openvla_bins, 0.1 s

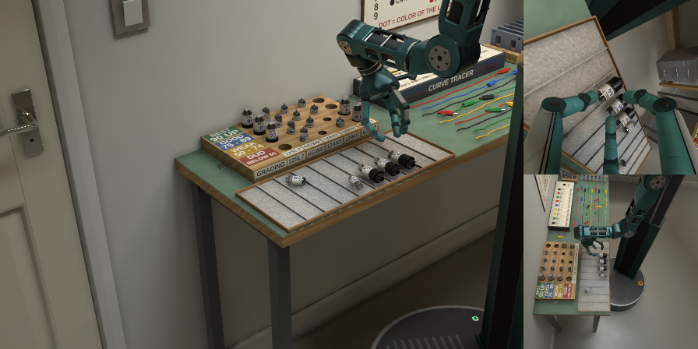R 313 -102 1728, 29 95 -7, -43 7 -90, 44, tips 0 -31 152, 26 15 152, -27 15 153. Base. Camera 859, -4 -87 -49

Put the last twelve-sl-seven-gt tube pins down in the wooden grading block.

128 128 128 127 128 128 77 128 128 128 128 128 128 128 128 128 128 128 128
